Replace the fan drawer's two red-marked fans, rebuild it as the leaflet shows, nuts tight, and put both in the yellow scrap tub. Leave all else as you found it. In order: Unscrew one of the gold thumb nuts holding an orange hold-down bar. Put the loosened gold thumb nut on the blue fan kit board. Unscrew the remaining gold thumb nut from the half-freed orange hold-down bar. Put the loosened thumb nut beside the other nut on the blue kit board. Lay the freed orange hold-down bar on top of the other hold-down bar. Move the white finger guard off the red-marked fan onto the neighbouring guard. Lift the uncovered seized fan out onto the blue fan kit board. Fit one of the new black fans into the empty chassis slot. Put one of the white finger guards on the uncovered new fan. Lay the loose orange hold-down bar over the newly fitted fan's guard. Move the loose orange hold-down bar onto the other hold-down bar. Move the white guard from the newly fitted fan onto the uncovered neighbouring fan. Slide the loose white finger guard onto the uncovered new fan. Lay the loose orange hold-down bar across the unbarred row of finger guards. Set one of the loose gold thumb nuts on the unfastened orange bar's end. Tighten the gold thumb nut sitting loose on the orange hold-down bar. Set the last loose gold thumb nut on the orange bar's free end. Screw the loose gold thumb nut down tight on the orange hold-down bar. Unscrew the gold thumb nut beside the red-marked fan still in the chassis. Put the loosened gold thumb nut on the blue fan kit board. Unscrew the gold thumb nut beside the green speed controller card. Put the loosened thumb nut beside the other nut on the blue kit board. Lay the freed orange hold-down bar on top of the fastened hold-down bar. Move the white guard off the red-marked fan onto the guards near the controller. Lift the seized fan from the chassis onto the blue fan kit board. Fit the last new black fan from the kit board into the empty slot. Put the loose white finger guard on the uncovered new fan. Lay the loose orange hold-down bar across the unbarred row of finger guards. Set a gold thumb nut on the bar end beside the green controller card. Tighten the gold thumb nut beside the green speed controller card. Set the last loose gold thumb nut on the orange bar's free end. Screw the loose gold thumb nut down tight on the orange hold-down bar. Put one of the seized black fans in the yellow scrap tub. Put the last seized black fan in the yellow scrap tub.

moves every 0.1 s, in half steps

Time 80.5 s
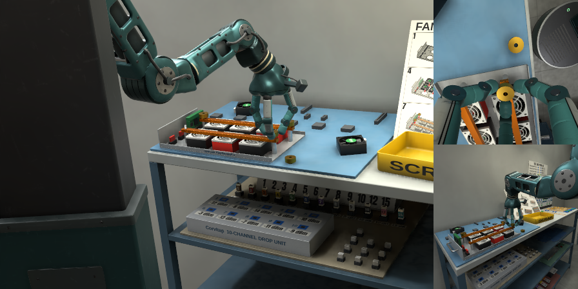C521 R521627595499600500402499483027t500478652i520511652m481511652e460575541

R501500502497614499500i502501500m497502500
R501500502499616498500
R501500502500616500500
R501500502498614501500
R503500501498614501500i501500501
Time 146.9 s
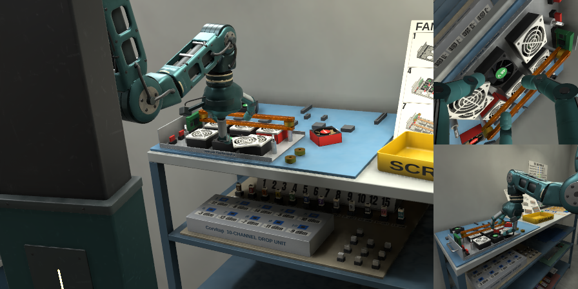C521 R495624607506579560513439578065t500458653i530517653m460523652e452583536

R495498511479432474500
R495498511476430478500
R497500512473430483500
R497500512469428488500
R498498514465426496500
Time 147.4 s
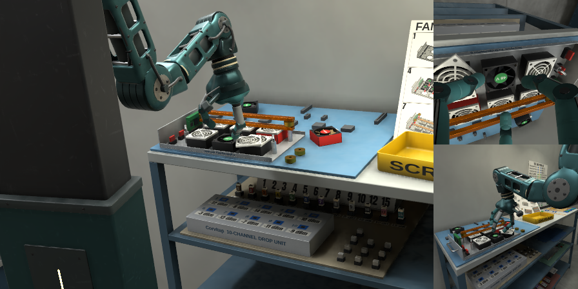C521 R494624609487592537451461578065t500458653i530517653m460523652e457580546

R496498515458424503500
R495498513468422501500
R495500511492422496500
R493500507513422491500
R492500503522424489500
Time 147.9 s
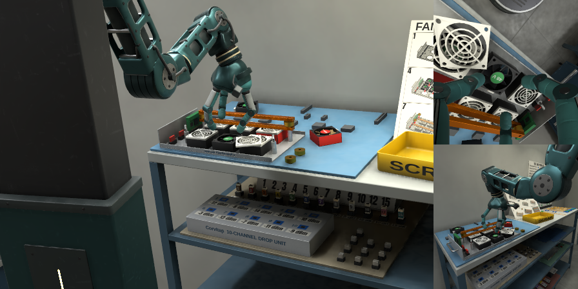C521 R493624612476596512412473538065t500458653i530517653m460523652e459577555

R492498506523422488500
R495500506522424489500
R496502508522426489500
R497506510522428489500
R496512508516444491500
